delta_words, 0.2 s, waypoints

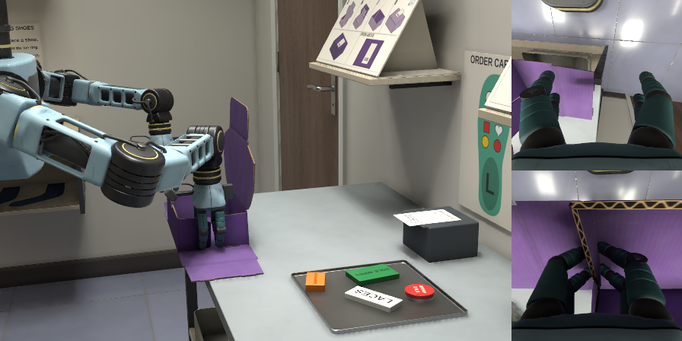R -113 508 1423, 0 100 0, -22 0 98, 0, tips 18 -7 130, 19 7 130, -19 8 130, -19 -6 130. L -256 476 1794, 5 99 -13, -27 14 95, 112, tips 19 66 131, 19 -66 131, -19 -66 131, -19 67 131. Base. Camera 1326, -1 24 97, 100 3 0

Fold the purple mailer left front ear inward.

R down 6 near 1 tipaway 0t501512494i500482491m500483491r500517491 L left 33 down 13 away 20 tipnear 12 ccw 3 tipright 3t500499500i500500499m500500500 B500500500
